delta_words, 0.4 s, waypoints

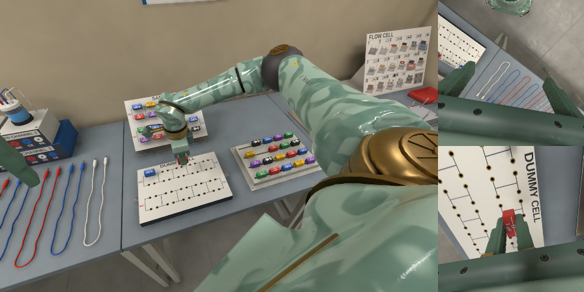R -125 503 421, 1 100 0, -31 0 95, 16. L -266 181 86, 0 100 0, -72 0 -69, 110. Base. Head -44 46. Camera 596, 0 72 69, 100 0 0

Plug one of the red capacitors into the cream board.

R left 82 down 8 near 42 tipaway 0 close 16 L right 0 tipaway 0 B500500500 E501500
